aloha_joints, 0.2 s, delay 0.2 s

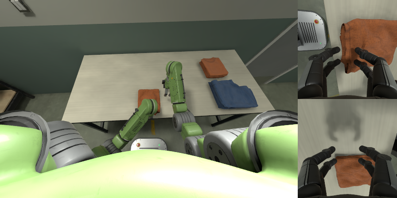R joints -6 4 34 73 122 145 -51, 522 -148 93, 0 0 -100, -100 0 0, 59, tips 18 -38 147, 18 38 147, -18 38 146, -18 -37 147. L joints -43 -18 22 108 125 128 -6, 357 -2 59, 24 0 -97, 97 0 24, 36, tips 18 26 147, 18 -26 147, -18 -26 147, -18 26 147. Torso joints 756. Base. Head 0 63. Camera 96 0 782, 45 0 -89, 0 -100 0
[-0.750, -0.314, 0.392, 1.892, 2.176, 2.230, -0.096, 0.28, 0.018, 0.026, 0.147, 0.018, -0.026, 0.147, -0.018, -0.026, 0.147, -0.018, 0.026, 0.147, -0.113, 0.072, 0.600, 1.280, 2.131, 2.534, -0.896, 0.47, 0.018, -0.038, 0.147, 0.018, 0.038, 0.147, -0.018, 0.038, 0.146, -0.018, -0.037, 0.147, 0.756, 0.000, 0.000, 0.000, -0.001, 1.098]

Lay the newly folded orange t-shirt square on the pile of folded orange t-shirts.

[-0.659, -0.322, 0.507, 1.858, 2.093, 2.426, -0.318, 0.31, 0.018, 0.027, 0.147, 0.018, -0.028, 0.147, -0.018, -0.028, 0.147, -0.018, 0.027, 0.147, -0.113, 0.072, 0.600, 1.280, 2.132, 2.534, -0.896, 0.48, 0.018, -0.039, 0.147, 0.018, 0.038, 0.147, -0.018, 0.038, 0.147, -0.018, -0.038, 0.147, 0.756, 0.000, 0.000, 0.000, -0.001, 1.098]
